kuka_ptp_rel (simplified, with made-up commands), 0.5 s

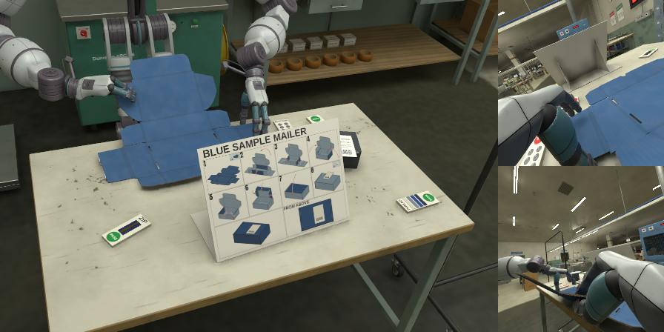R joints -1 44 -11 116 124 -40 -49, 437 -131 124, -5 85 -52, 75 38 55, 0, tips 22 38 152, 29 55 152, 6 60 153. L joints 17 49 -30 118 9 -49 57, 596 241 34, 23 -17 -96, -97 -4 -23, 103, tips 22 5 153, 30 -119 155, 6 -119 154. Torso joints 533. Base. Camera 1907 -371 1019, -71 33 -62, 37 93 8

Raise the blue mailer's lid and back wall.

R: PTP_REL {A1 0.75, A2 -0.10, A3 -0.45, A4 -0.38, A5 -0.21, A6 0.04, A7 0.35}
L: PTP_REL {A1 7.36, A2 2.46, A3 -3.60, A4 -1.56, A5 11.33, A6 -0.37, A7 -5.53}
L: GRIP(99.4)
L: SET_thumb({thumb_x -1.1, thumb_y -2.1, thumb_z 0.0})
